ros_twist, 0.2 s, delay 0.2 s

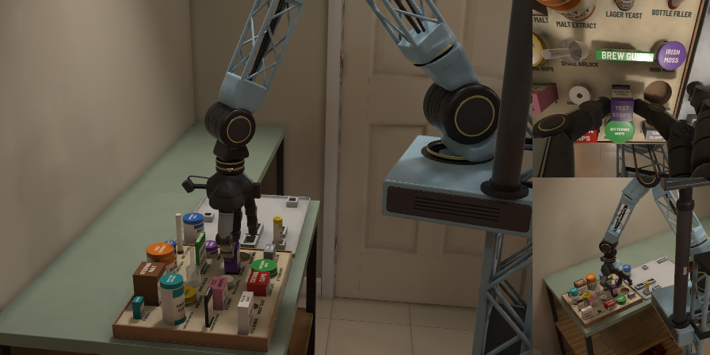R 475 336 89, 3 -2 -100, 24 -97 3, 25, tips 0 -24 175, 30 95 177, 0 23 178, -30 94 176. Camera -118 1474 717, 38 -86 -34, -91 -40 -1

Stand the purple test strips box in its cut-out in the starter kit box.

twist: {linear: {x: 0.000, y: -0.001, z: -0.022}, angular: {x: 0.00, y: 0.00, z: 0.00}}
gripper: {position: 0.010}
thumb: {thumb_x: 0.000, thumb_y: 0.000, thumb_z: 0.000}
index: {index_x: 0.000, index_y: 0.000, index_z: 0.000}
middle: {middle_x: 0.000, middle_y: 0.000, middle_z: 0.000}
ring: {ring_x: 0.000, ring_y: 0.000, ring_z: 0.000}
